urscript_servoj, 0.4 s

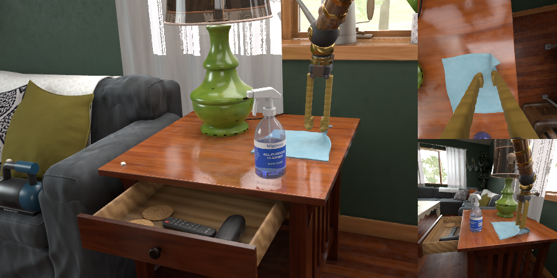R joints -34 49 84 2 41 33, 863 581 696, 6 7 -100, 0 -100 -7, 27. Camera -645 274 1188, 85 41 -33, 41 -91 -7
servoj([-0.5972, 0.8599, 1.4681, 0.0312, 0.7226, 0.5793])
rq_move(207)

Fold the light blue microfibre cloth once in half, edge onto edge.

servoj([-0.6506, 0.9096, 1.3580, 0.1597, 0.7767, 0.5501])
rq_move(194)
